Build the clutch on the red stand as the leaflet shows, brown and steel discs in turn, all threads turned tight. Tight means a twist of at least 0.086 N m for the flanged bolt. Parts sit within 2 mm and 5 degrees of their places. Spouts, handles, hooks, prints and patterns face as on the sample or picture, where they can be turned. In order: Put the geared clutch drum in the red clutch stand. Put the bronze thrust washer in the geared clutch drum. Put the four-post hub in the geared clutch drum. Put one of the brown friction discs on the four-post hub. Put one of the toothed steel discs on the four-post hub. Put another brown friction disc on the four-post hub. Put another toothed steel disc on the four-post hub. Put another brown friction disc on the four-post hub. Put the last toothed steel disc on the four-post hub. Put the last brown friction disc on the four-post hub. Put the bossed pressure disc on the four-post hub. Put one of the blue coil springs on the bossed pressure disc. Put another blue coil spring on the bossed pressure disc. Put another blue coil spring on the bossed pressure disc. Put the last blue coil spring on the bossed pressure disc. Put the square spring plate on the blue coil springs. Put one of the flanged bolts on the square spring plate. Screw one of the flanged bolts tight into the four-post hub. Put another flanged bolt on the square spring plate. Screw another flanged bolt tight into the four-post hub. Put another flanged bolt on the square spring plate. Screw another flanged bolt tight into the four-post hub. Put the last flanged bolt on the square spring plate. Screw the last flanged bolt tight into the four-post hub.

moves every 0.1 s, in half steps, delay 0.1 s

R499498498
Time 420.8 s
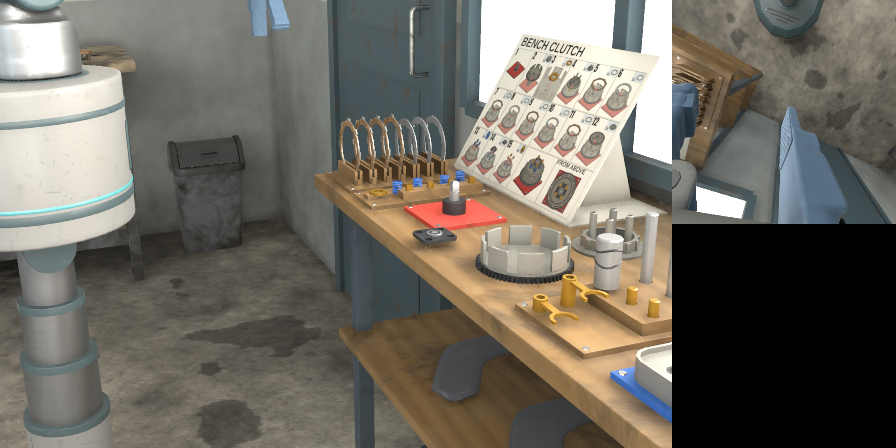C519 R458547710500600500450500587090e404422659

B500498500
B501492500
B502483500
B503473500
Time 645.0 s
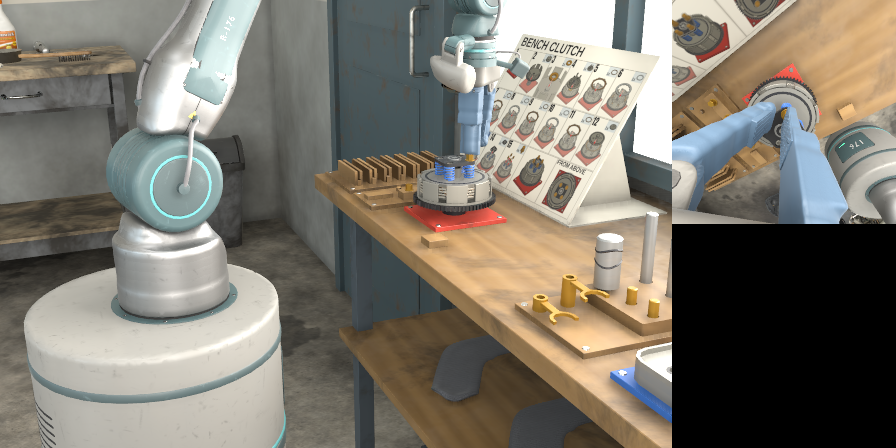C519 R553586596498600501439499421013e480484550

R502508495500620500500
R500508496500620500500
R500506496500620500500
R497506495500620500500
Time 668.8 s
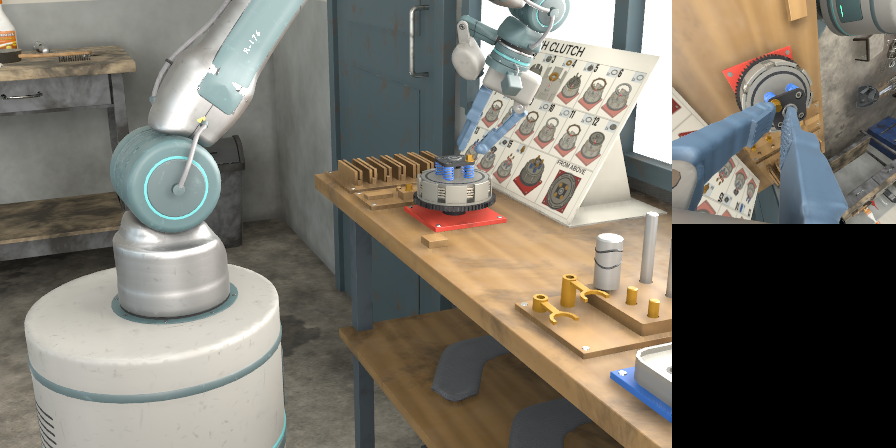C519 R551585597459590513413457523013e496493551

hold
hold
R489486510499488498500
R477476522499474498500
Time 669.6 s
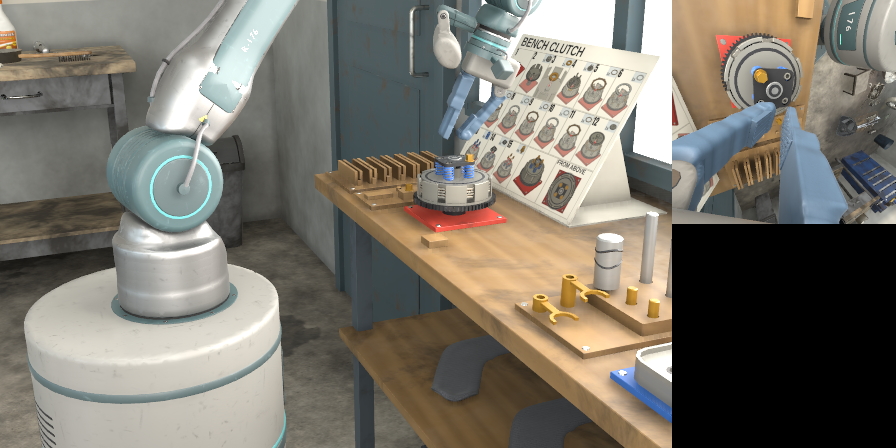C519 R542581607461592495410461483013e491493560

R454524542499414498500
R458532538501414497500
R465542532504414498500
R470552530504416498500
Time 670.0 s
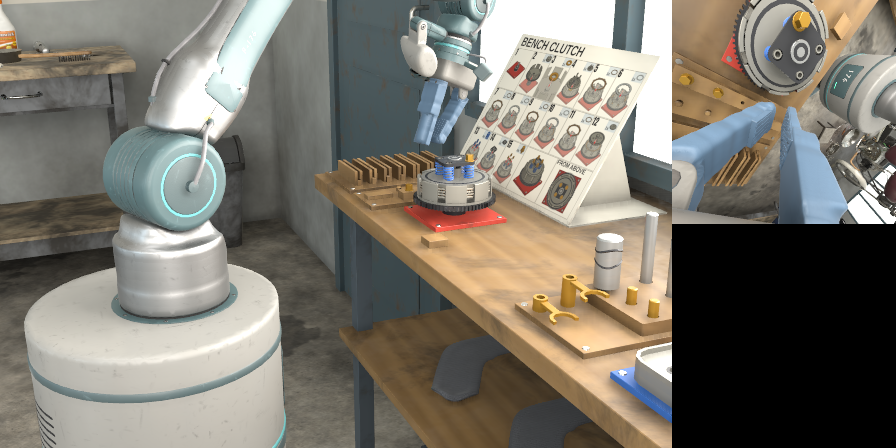C519 R533588615473593474436462433013e486495570

R476562525504422500500
R481564520506432499500
R488554512506450499500
R492538506504468498500
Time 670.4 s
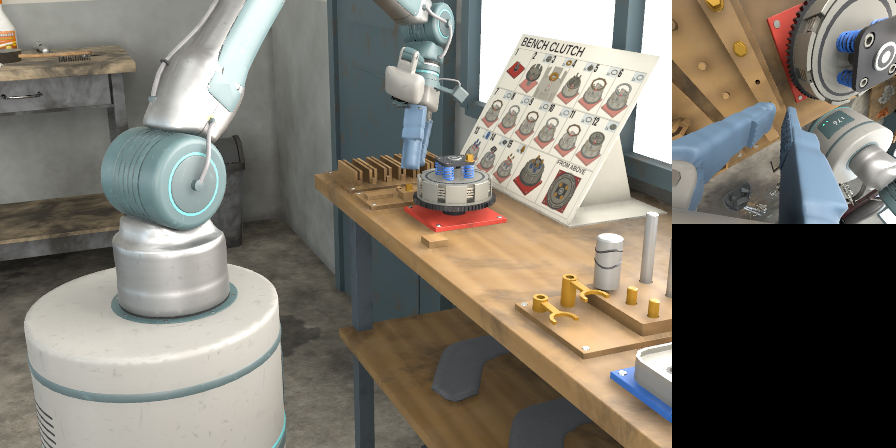C519 R529601620488594467475465410013e482497576

R498520501502484499500
hold
hold
hold
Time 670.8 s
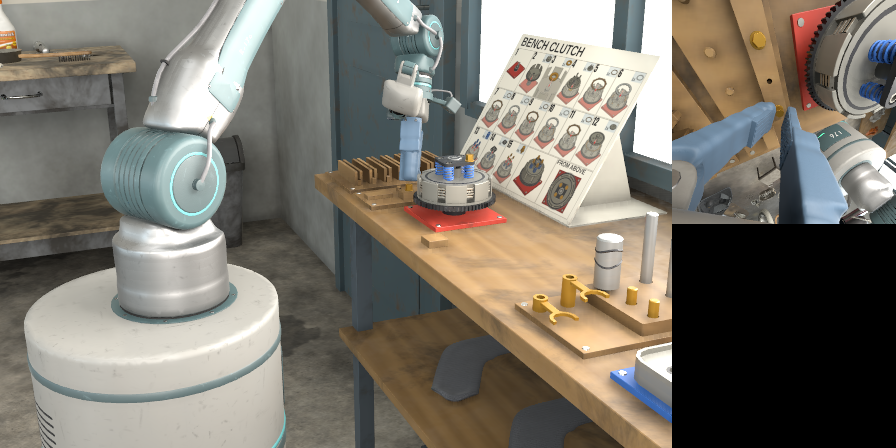C519 R529604620491594467482466408013e482498577

hold
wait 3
R498504492500502500500
R498512486499504498500
R498516487499504498500
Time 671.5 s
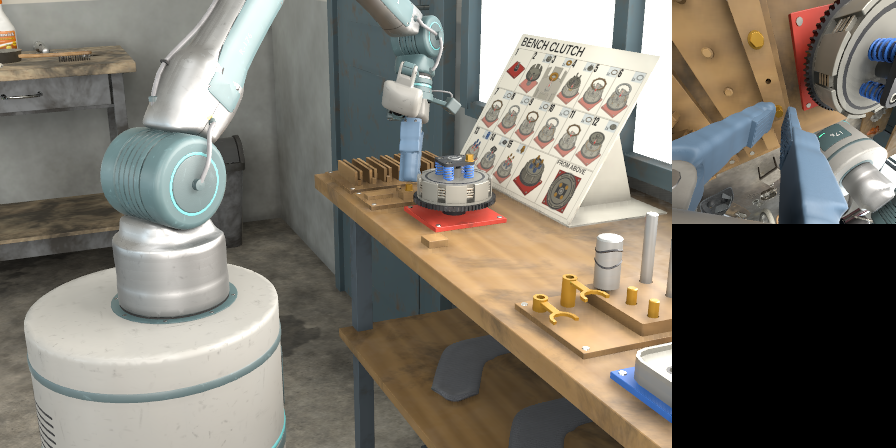C519 R529606619491594467480466408013e482498577

R497514495
R499512498
R499508498
R499504498
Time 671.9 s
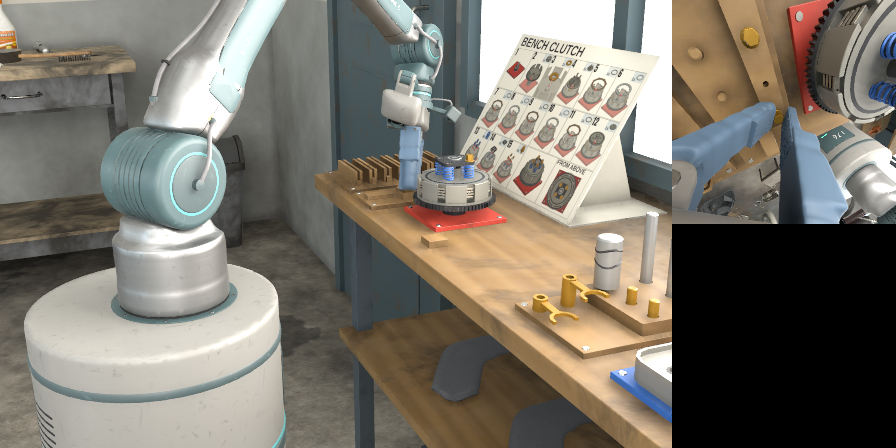C519 R529608619491594467479465409013e483498578

hold
hold
R499498498500500500487
hold
hold
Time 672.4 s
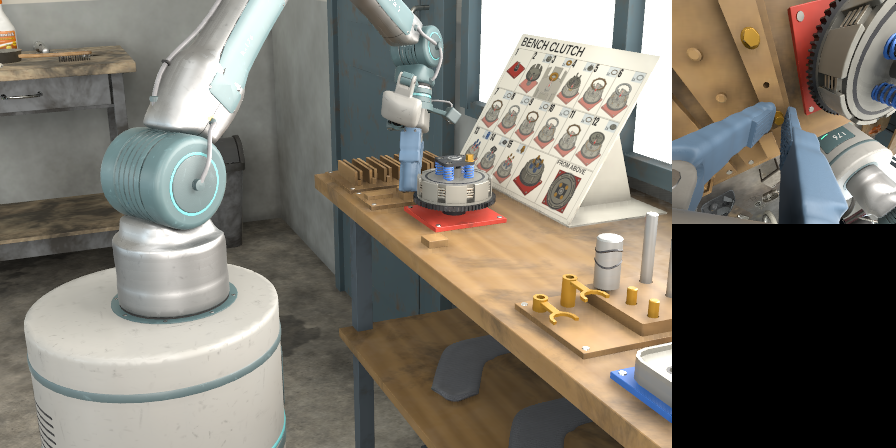C519 R529609619491594466479465409010e483499578

hold
R498498496
hold
hold
hold
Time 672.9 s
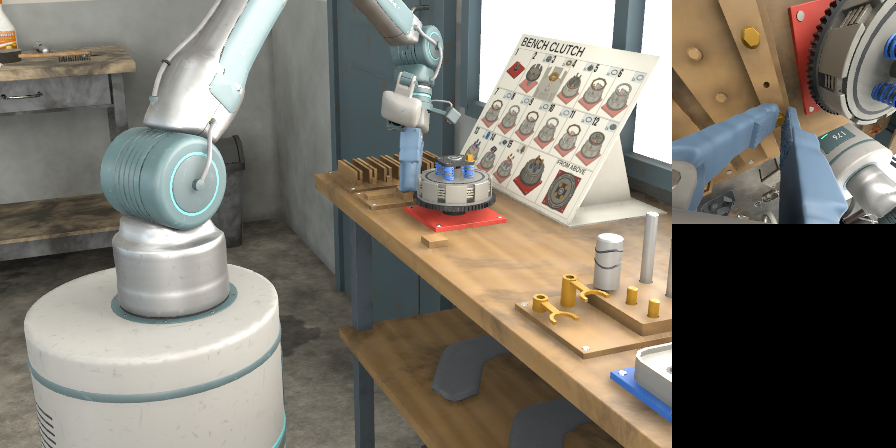C519 R529609619491594466479465409009e483498578

R499492498
R499486498
R499482498
R498482496
hold
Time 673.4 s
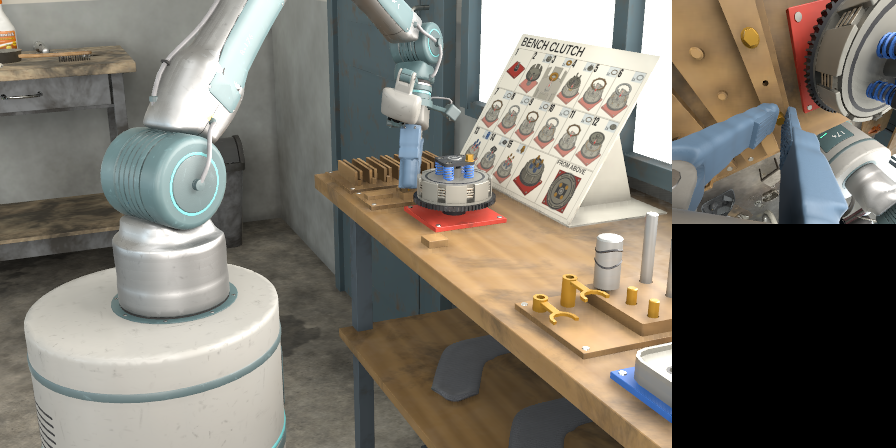C519 R529607619491594466479465409009e482498577

R501492497
hold
hold
R499486498
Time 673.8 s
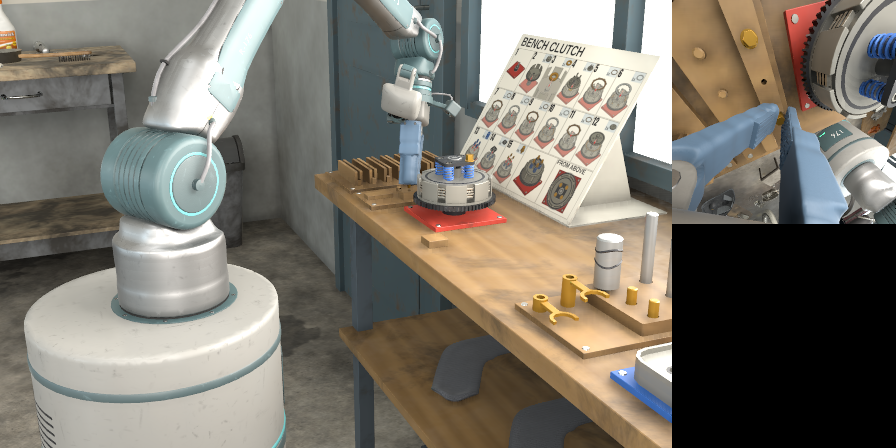C519 R529605619491594466479465409009e482497577

R500470496502498499500
R504454494502488499500
R508448489500478500500
R515446489498470501500
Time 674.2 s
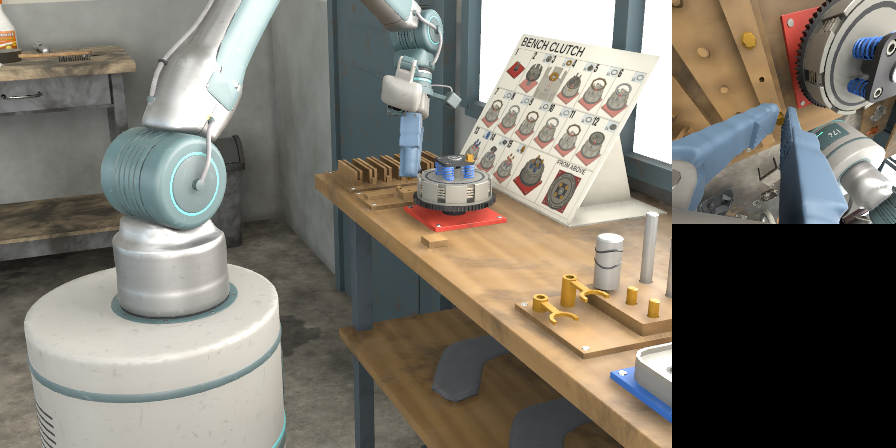C519 R530599618493594467484466407009e480494574

R519450484498466501500
R522456481498464501500
R523462478498462501500
R524466480499462498500
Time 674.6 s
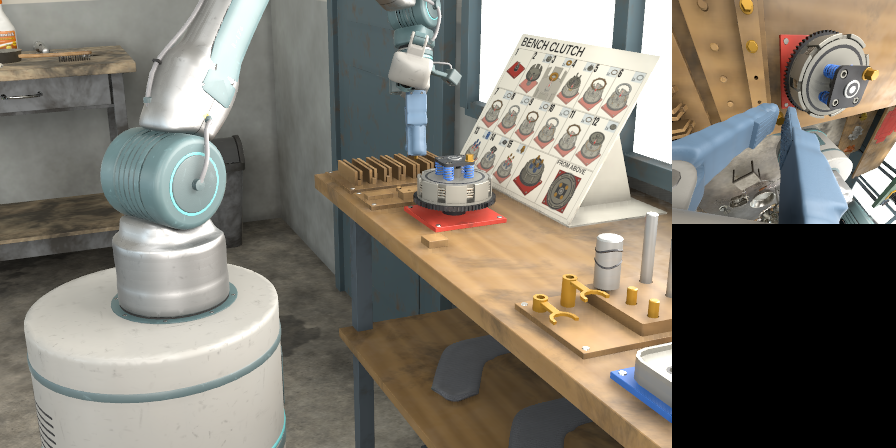C519 R534590615500594465507465407009e477491570

R527470478499462498500
R529474477499462498500
R532478474498464501500
R534482473498464501500
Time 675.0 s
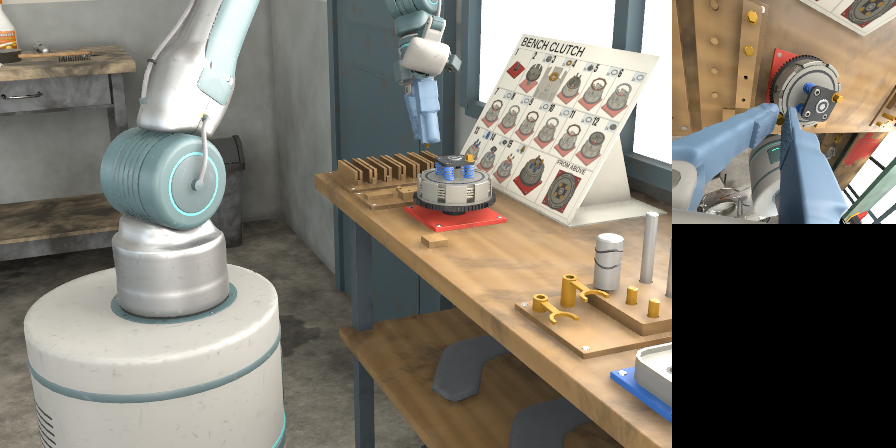C519 R539585611510594466532465412009e475488566

R536484469499464498500
R536490469499464498500
R537494467499468498500
R533500471500476500500
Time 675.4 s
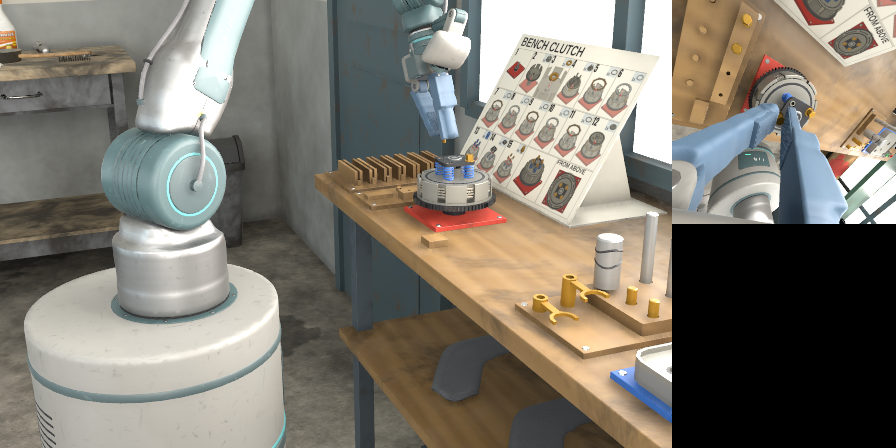C519 R547582605519593469553464423009e474485561

R525506477500482500500
R514510487
R504512494
R499508498
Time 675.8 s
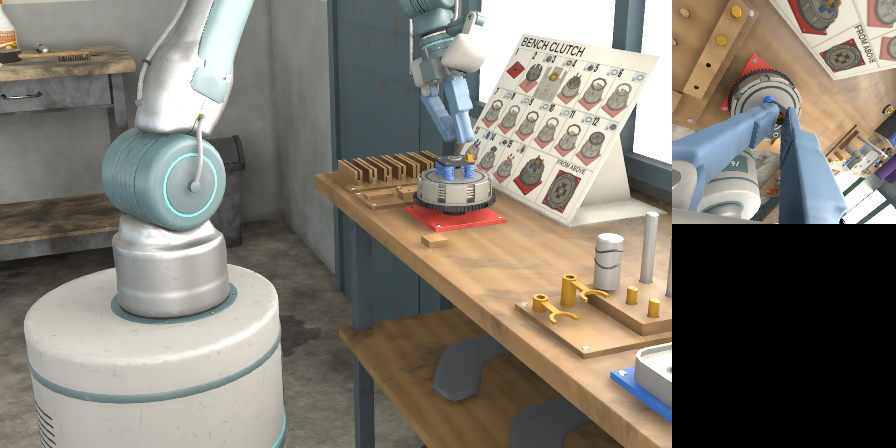C519 R552584602522593471561464430009e475485560

hold
hold
hold
R501500497500498496500
R501504497500496491500
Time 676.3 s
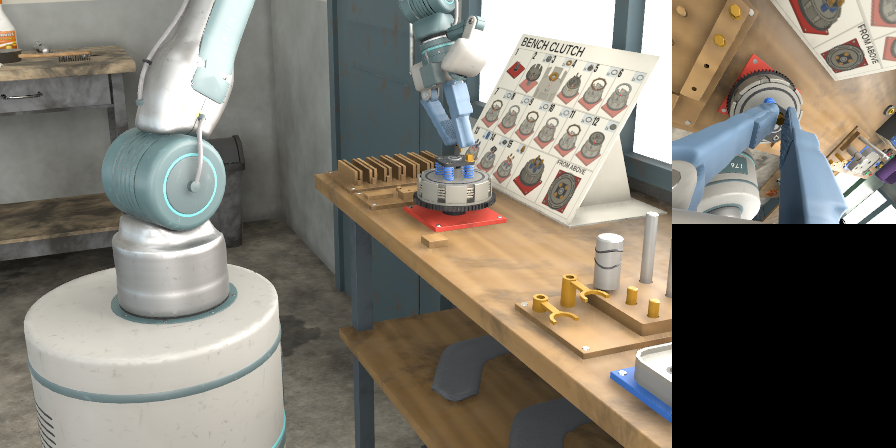C519 R552585602522593471561464429009e475485560

R501506497500496491500
R499508498
R499508498
R499508498
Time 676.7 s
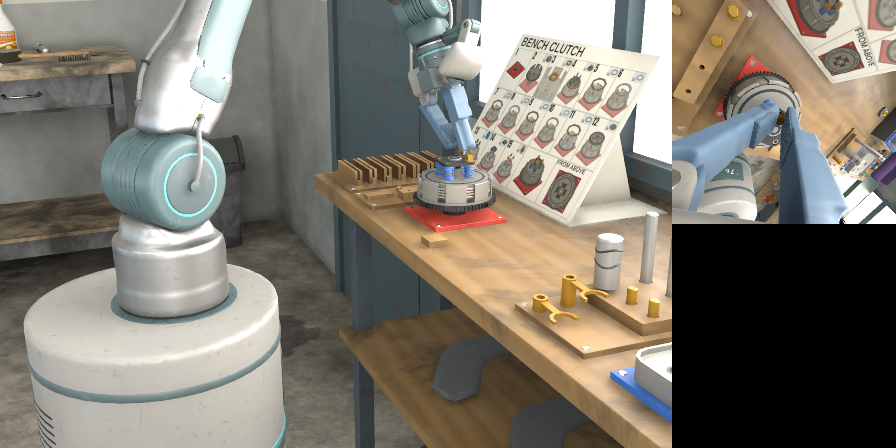C519 R552587602527592472561461431009e474485560

R499506498
hold
hold
hold
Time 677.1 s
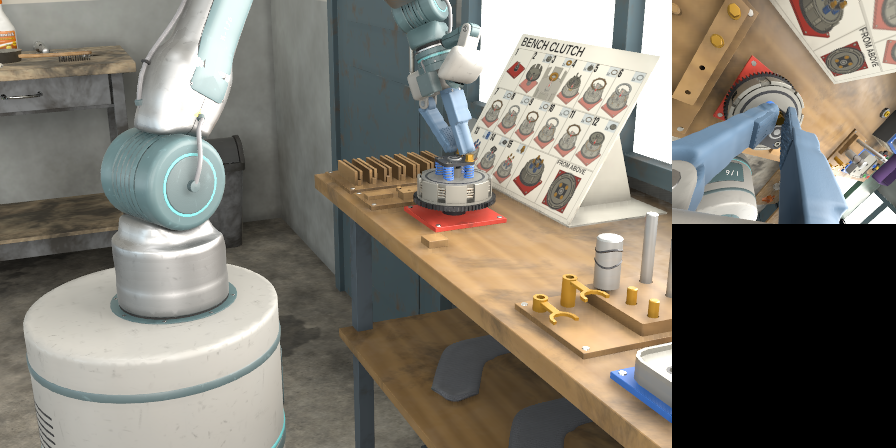C519 R552588602527592471561461431009e475485560

R497498495502534499500
R497498493502572499500
R495498494500598500500
R492498493498608501500
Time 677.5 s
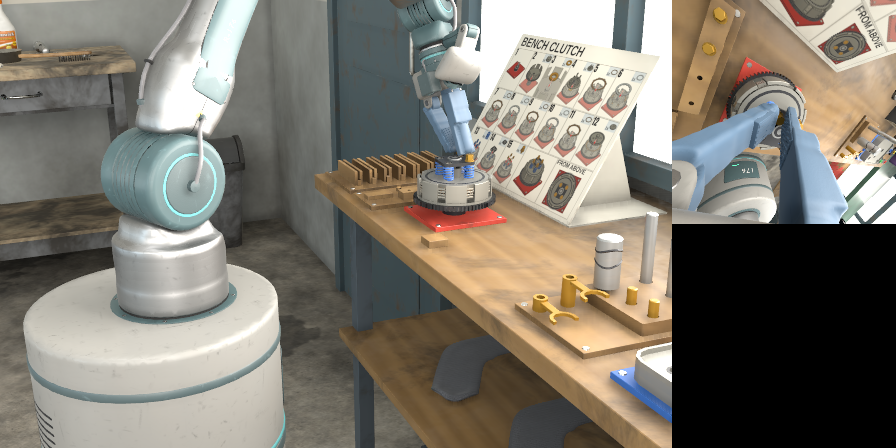C519 R551588601516592465536461415009e480489565

R491500495500614500500
R492500497500616500500
R490500498500616500500
R491500500500616500500
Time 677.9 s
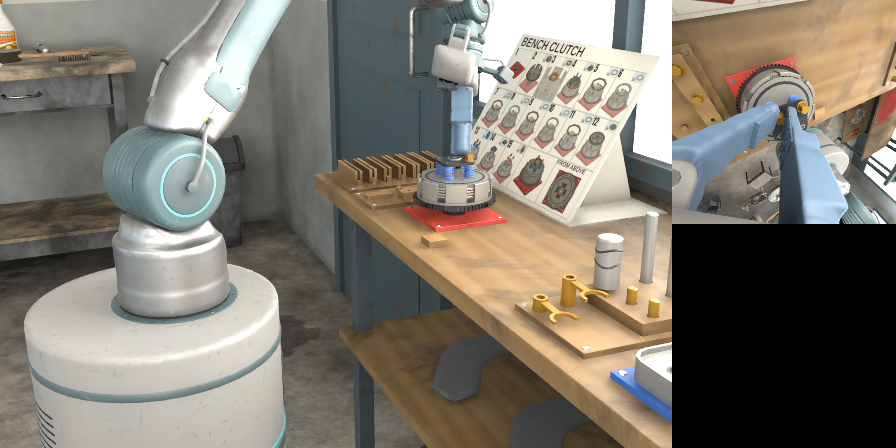C519 R549588601485592463464460415009e491497567

R492500502500616500500
R495500503500616500500
R495500504499614498500
R498500505499612498500
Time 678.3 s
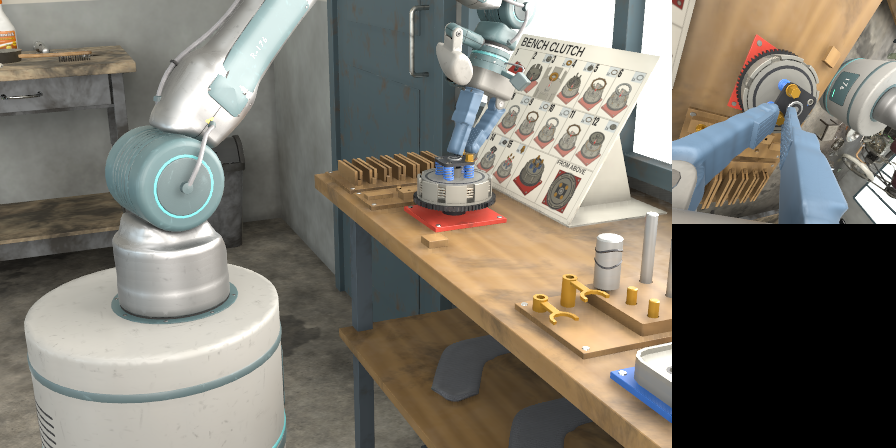C519 R548588603462592486414460468009e497498561

R500500504499596498500
R501498502500576500500
R500498500500544500500
hold
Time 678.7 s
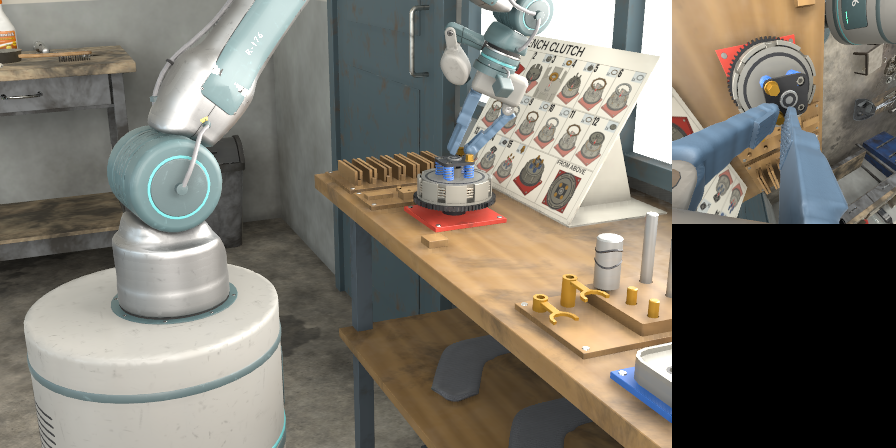C519 R548588604461592510412460524009e495494555

R501498497
hold
R501498497499500498510
R501498497499500498504
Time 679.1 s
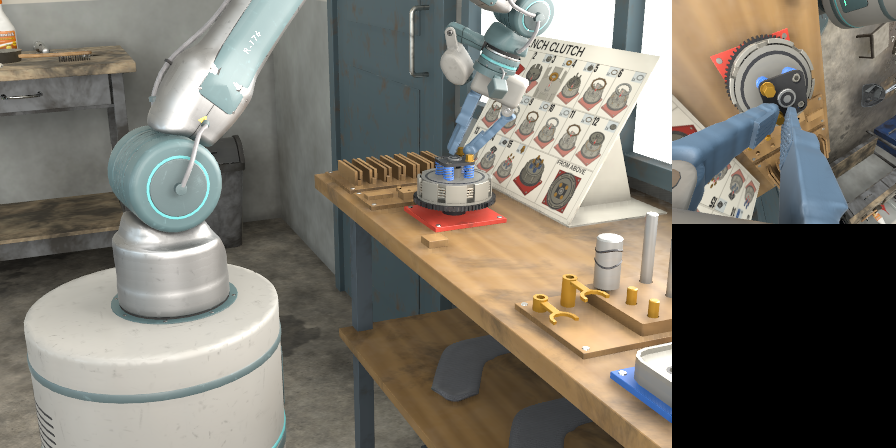C519 R548588604461592511413460527011e495494555

hold
hold
hold
hold
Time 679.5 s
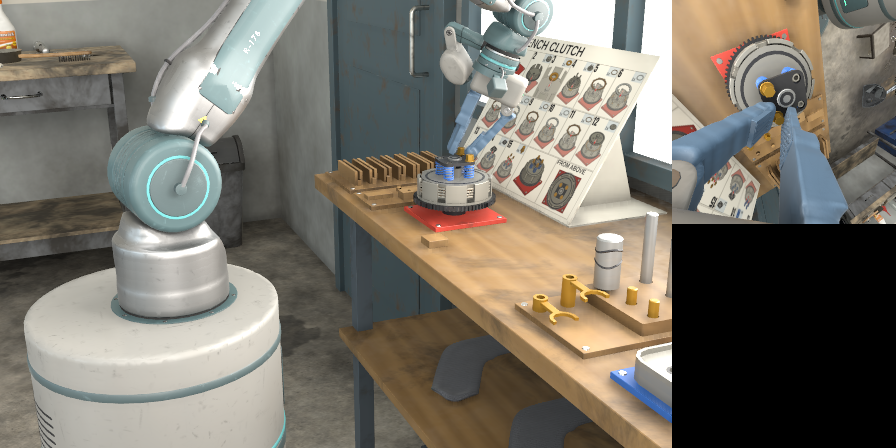C519 R548588604462592511412460527013e495494555

hold
R501496497
R500492496
R500482496
R501474497500500496500
R505478497496500478500
R511488495491500458500
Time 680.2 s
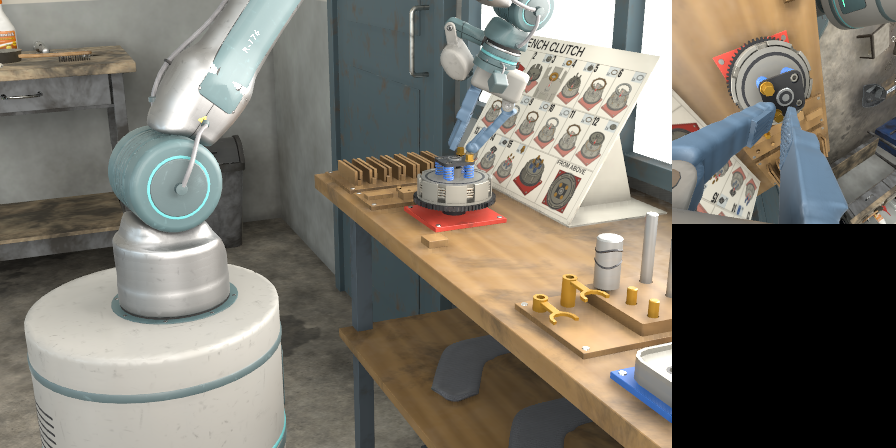C519 R549585604464593511412462528013e492491554

R513492494488500448500
R513496496488500448500
R510504497493500466500
R504510498498508486500
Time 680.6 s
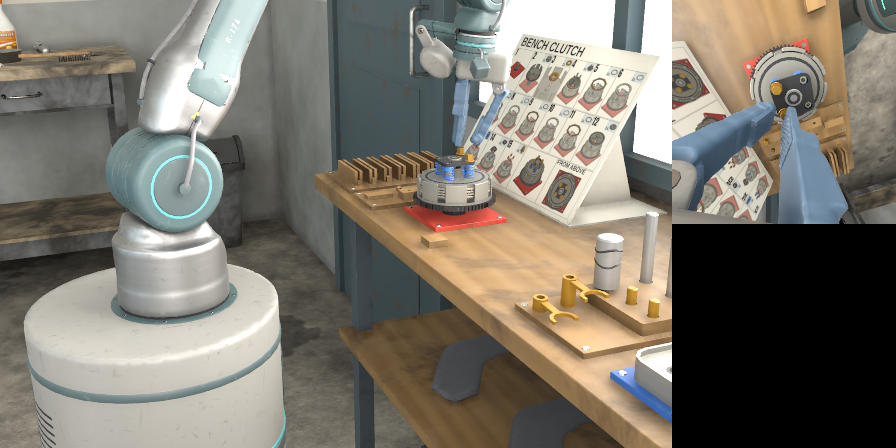C519 R551584603497600503405497529013e479484552

R501512497499544498500
R497508495500584500500
R496506495501606502500
R496506495501612502500
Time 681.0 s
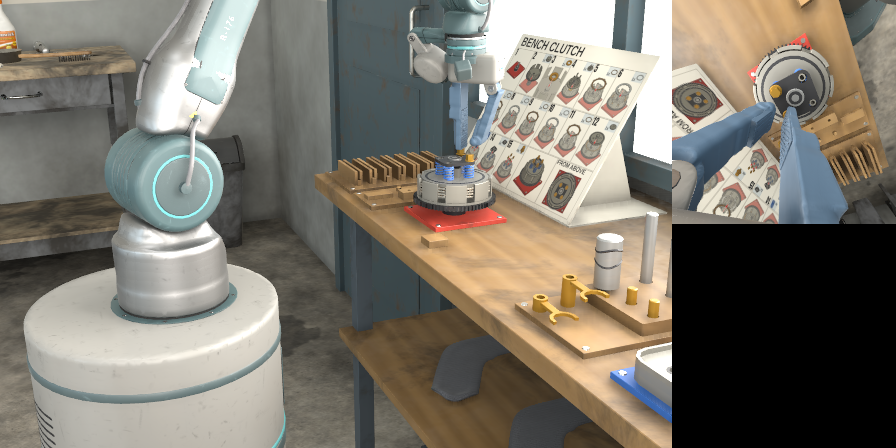C519 R551586602501600502423499564013e479484552

R496506495500612500500
R496506497500612500500
R496506497500612500500
R497504499500612500500
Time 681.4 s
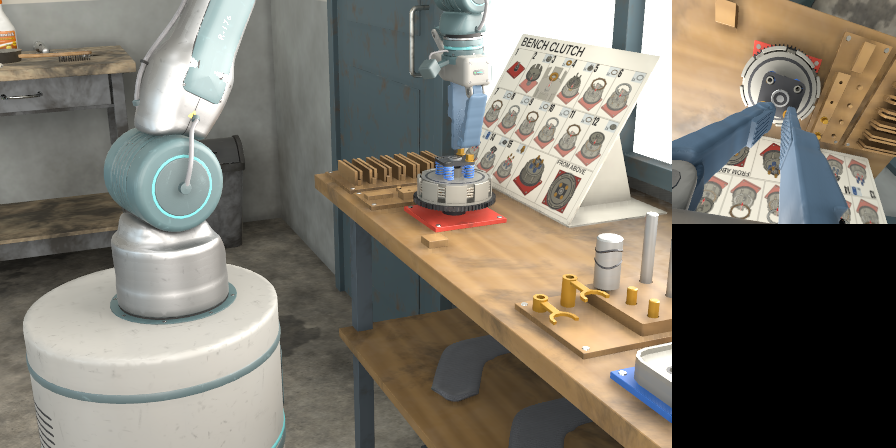C519 R550586602501600501491499600013e478483552

R494504501500612500500
R494504501500612500500
R494506501500612500500
R495504503500612500500
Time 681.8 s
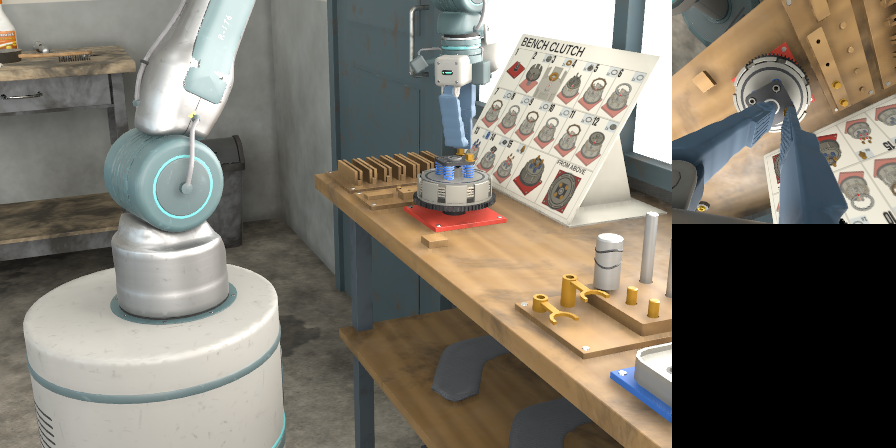C519 R550586602501600500564499576013e478483552

R497504504501614502500
R497506504501614502500
R497506504500612500500
R500506504498612501500
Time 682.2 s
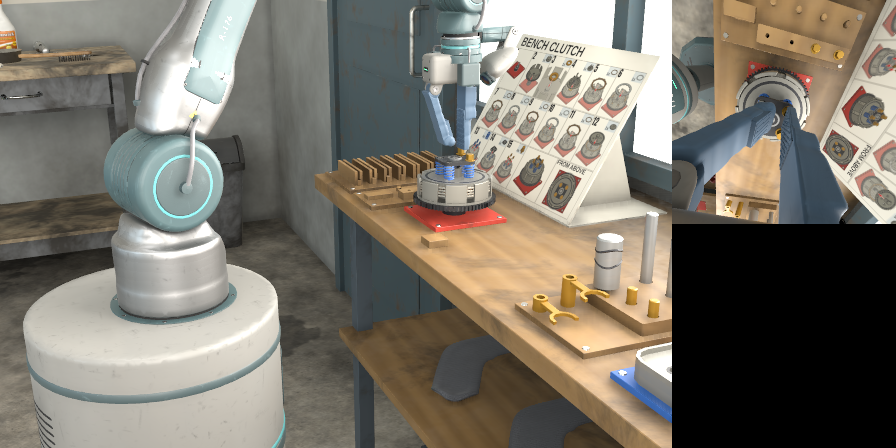C519 R549586603500600499600500507013e478484553

R502506504500612500500
R502506504500604500500
R499506503500568500500
R498506501501528502500
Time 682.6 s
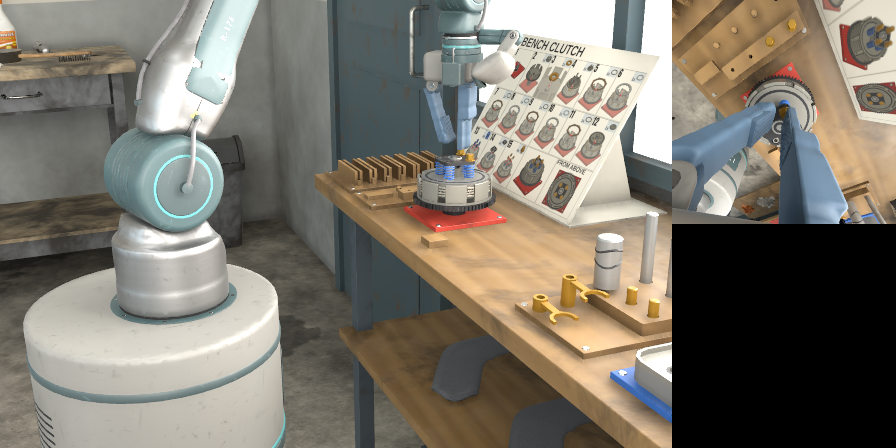C519 R550586604499600498578500438013e479485554

hold
hold
R496496497500452500500
R496488495500404500500
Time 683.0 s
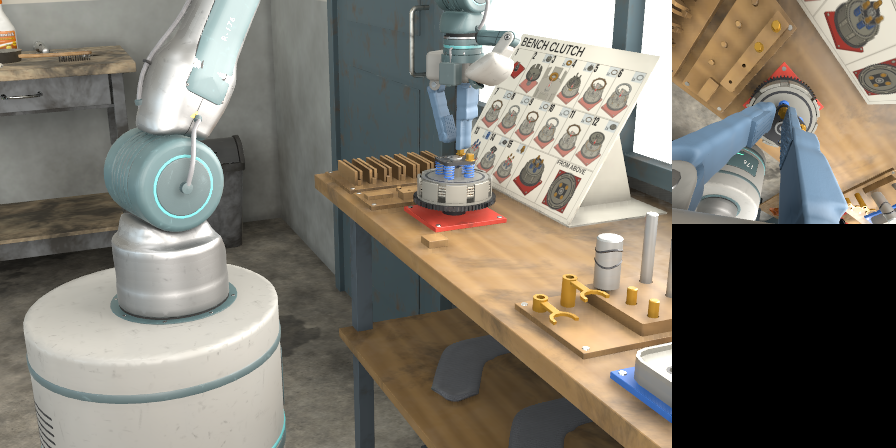C519 R550586604499600499576500435013e479484553

R495488494500380500500
R495490494500378500500
R497496495500378500500
R500496496500378500500
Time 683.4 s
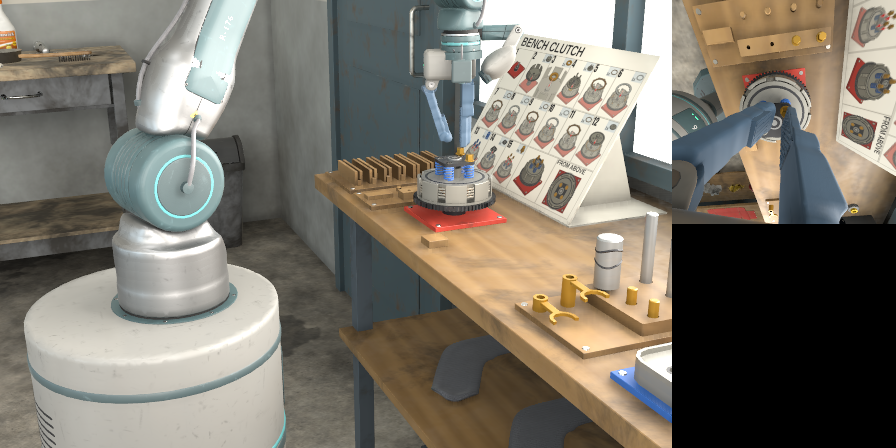C519 R549584603500600498599500514013e478483552

R502498495500378500500
R502496495502378499500
R503498496500380500500
R503498496500380500500
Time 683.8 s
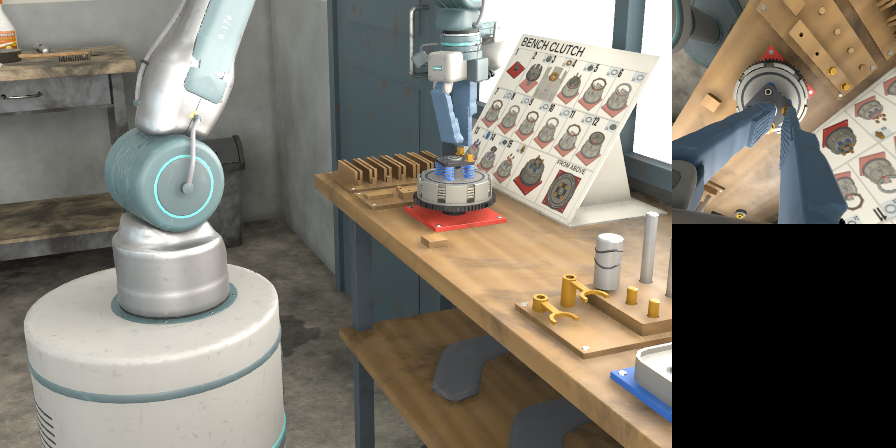C519 R550584602502600500553499585013e477483551

R504500498500378500500
R504498498500378500500
R504498500500378500500
R503498501500380500500
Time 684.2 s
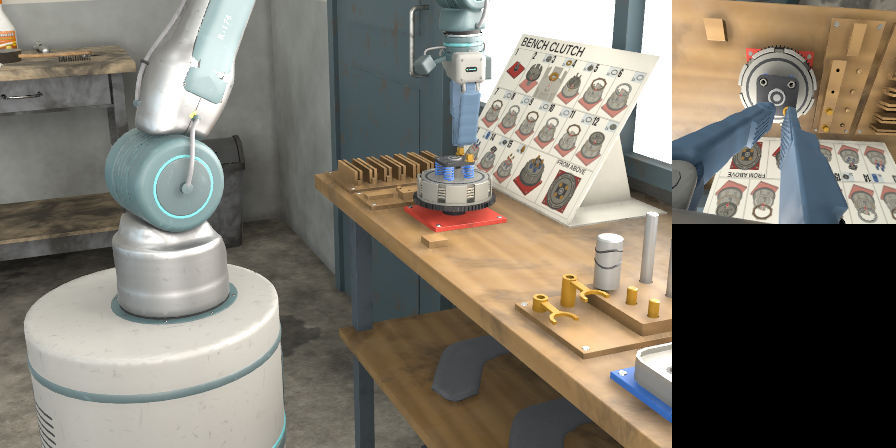C519 R551584602501600501470499595013e478483551

R501498502500380500500
R501496502500378500500
R499496503500378500500
R499498503500378500500
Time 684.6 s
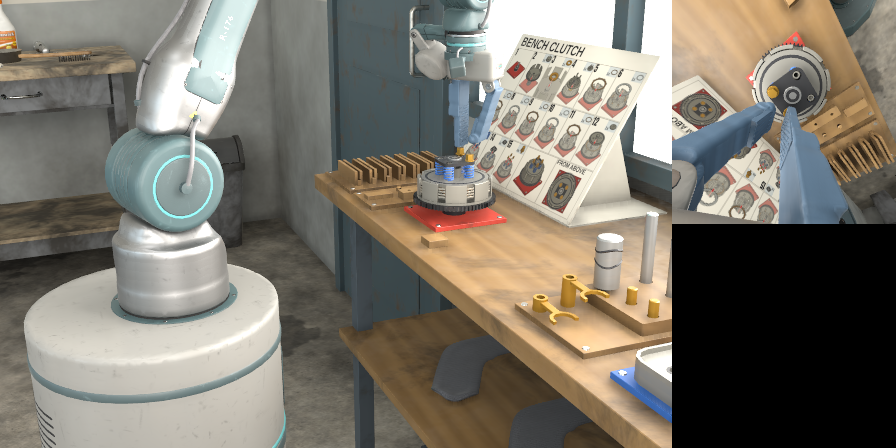C519 R552584603500600502408499539013e479484552

R497498504500378500500
R497498504500378500500
R496498502500380500500
R496500502500380500500
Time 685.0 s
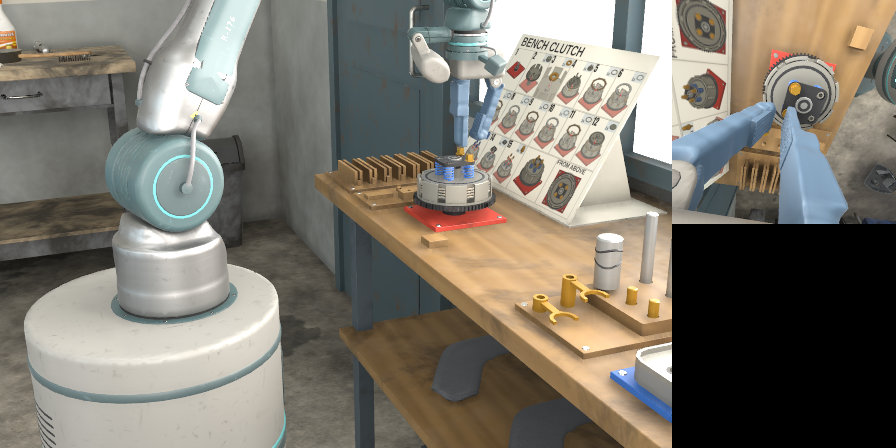C519 R551584604498600502411499455013e480484553

R495506503500380500500
R494510501500394500500
R496510497500474500500
R500506496500562500500
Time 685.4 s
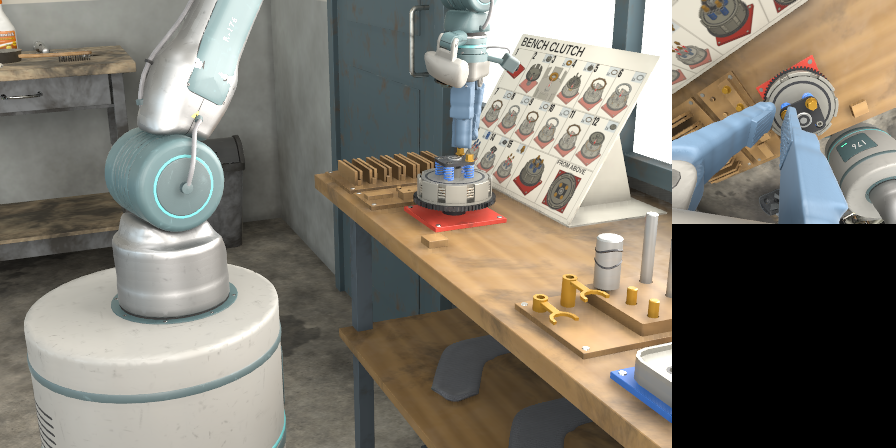C519 R551586605498600500466499406013e480485553

R502508495500612500500
R502506495498624501500
R501506493500624500500
R502506495500624500500
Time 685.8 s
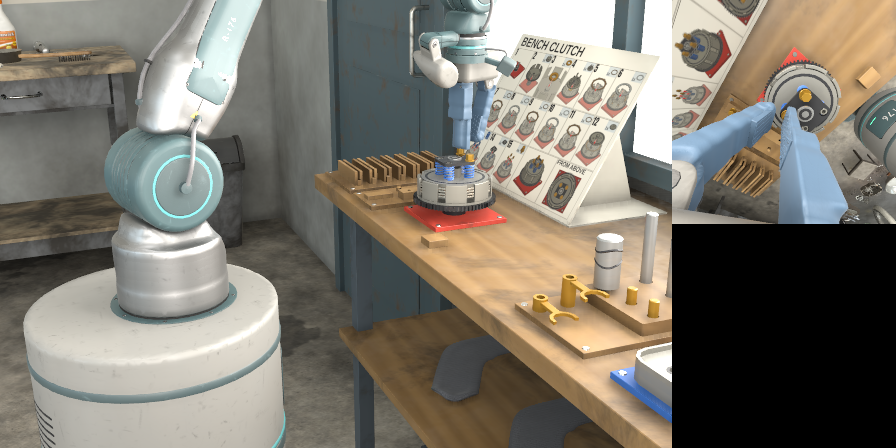C519 R551586604498600501411499454013e480485553

R501506493500624500500
R499506494500624500500
R499506494499624498500
R499506494499626498500
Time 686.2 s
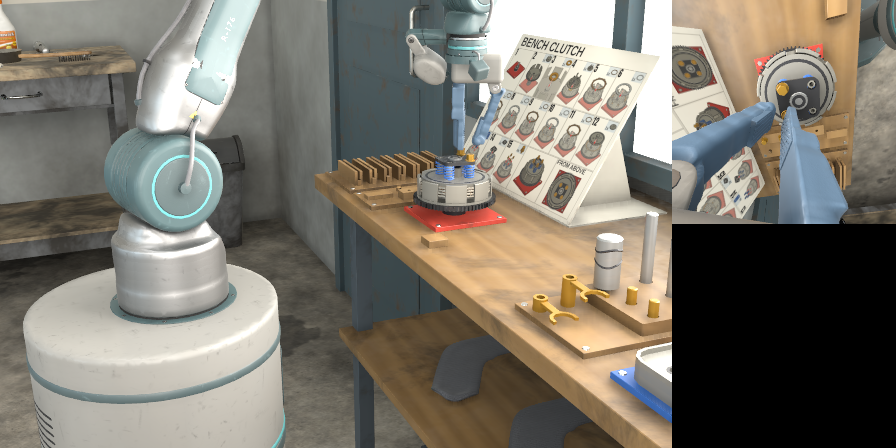C519 R551586603499600502407498537013e479484552

R497506495500626500500
R497506495500624500500
R497506495500624500500
R496506495499624498500
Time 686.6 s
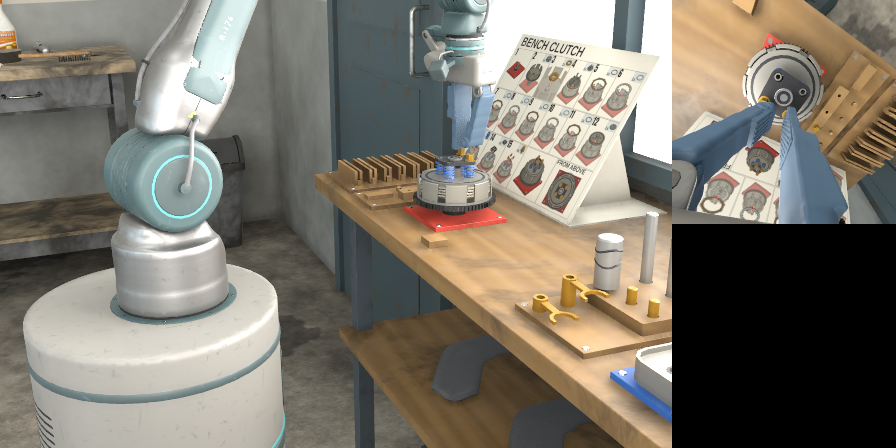C519 R551586602500600501469499595013e479484552

R493506499499624498500
R491506500500624500500
R494504501500624500500
R495504503500624500500
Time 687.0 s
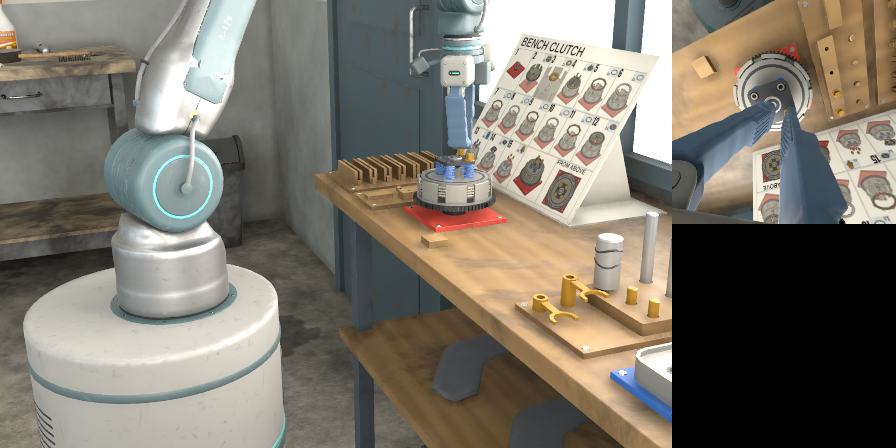C519 R550586602501600500552499585013e478483552

R497506504500624500500
R497506504500624500500
R497506504500624500500
R500506504500624500500
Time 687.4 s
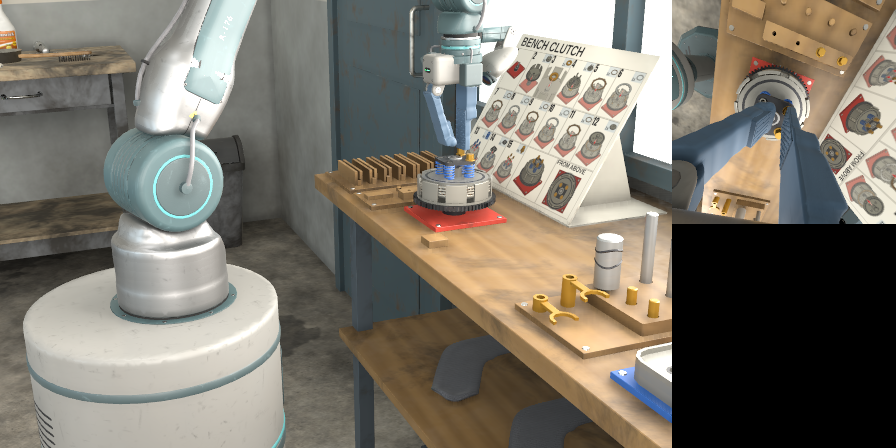C519 R549586603500600499599500516013e478484553

R500506504500624500500
R500506504500618500500
R499506503500576500500
R498506501500532500500
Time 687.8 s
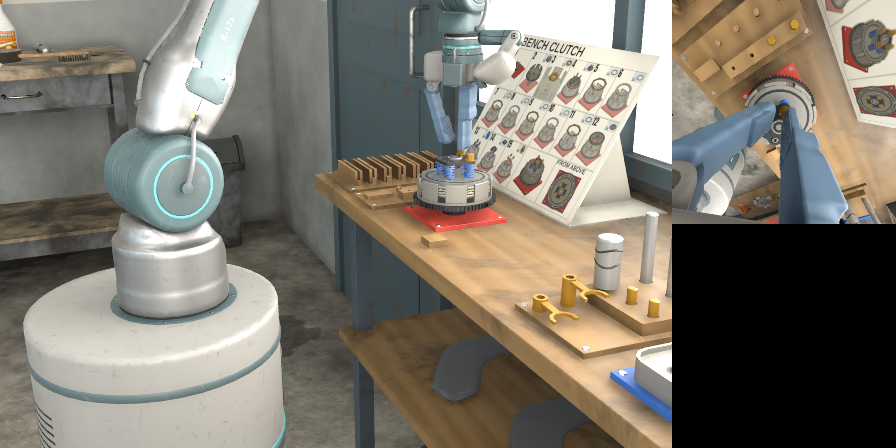C519 R550586604499600499579500438013e479484553

hold
hold
R496496497500454500500
R496488495500404500500
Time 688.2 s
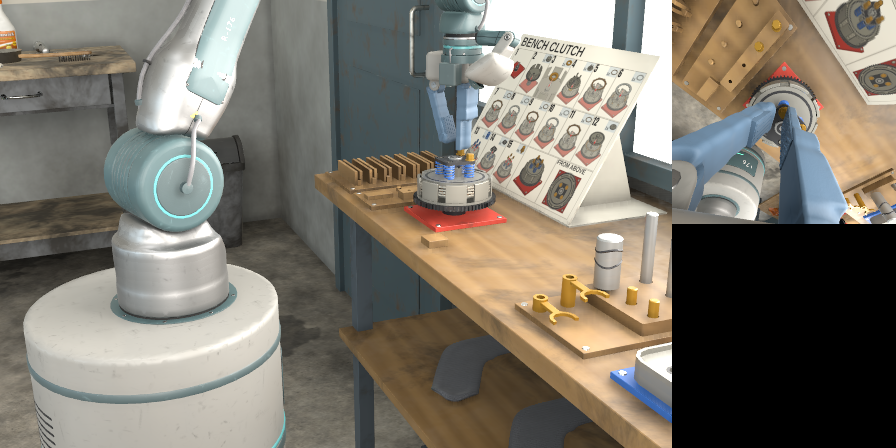C519 R550586604499600499577500436013e479484553

R496488495500380500500
R495492494500378500500
R497496495500378500500
R499496494502378499500
